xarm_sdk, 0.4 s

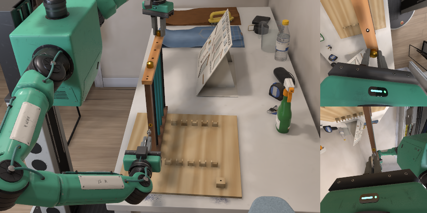R 377 -253 942, 0 100 0, -100 0 0, 3. L 374 171 1132, 0 0 -100, -92 40 0, 22. Base. Camera 579 -1228 1757, -13 81 -57, 99 12 -5
right.set_servo_cartesian([377.1, -253.3, 941.5, -17.6, 89.7, 72.7])
right.set_gripper_position(27)
left.set_servo_cartesian([373.5, 171.4, 1132.2, -179.9, -0.3, -113.7])
left.set_gripper_position(172)
base.move(0.0, 0.0, 0.0)

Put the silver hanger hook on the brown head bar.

right.set_servo_cartesian([377.1, -249.6, 941.5, 7.4, 89.8, 97.7])
right.set_gripper_position(0)
left.set_servo_cartesian([374.2, 170.8, 1129.7, -180.0, -0.3, -113.8])
left.set_gripper_position(0)
base.move(0.1, 0.0, 0.0)
